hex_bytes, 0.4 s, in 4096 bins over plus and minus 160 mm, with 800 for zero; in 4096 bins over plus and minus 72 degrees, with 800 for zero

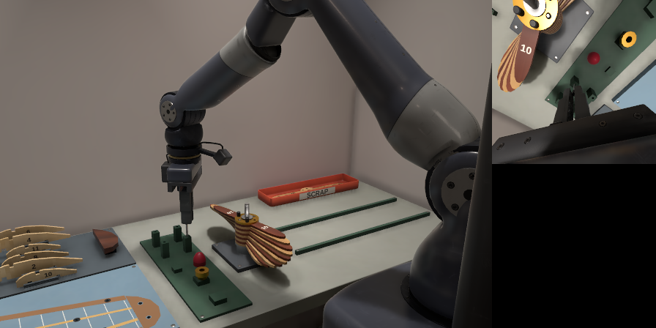R -122 391 879, 0 100 0, -9 0 -100, 6. Base. Camera 476, 0 30 95, 100 0 0

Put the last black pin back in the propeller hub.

7FC80657F800800800F10800800800
